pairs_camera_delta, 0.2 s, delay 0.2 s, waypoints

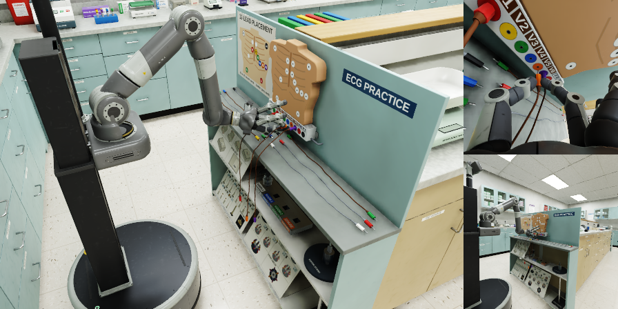R 203 -121 1445, 99 15 3, 10 -43 -90, 5, tips 0 -19 175, 30 125 156, 0 8 177, -30 124 157. Base. Camera 1580, -2 -83 -56

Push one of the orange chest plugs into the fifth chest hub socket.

position x=+0 y=+0 z=+0 grip=-5 thumb thumb_x=+0 thumb_y=+27 thumb_z=-13 index index_x=+0 index_y=+1 index_z=-1 middle middle_x=+0 middle_y=-37 middle_z=-23 ring ring_x=+0 ring_y=+1 ring_z=-1 | base forward=+0 left=+0 turn_left=+0.0
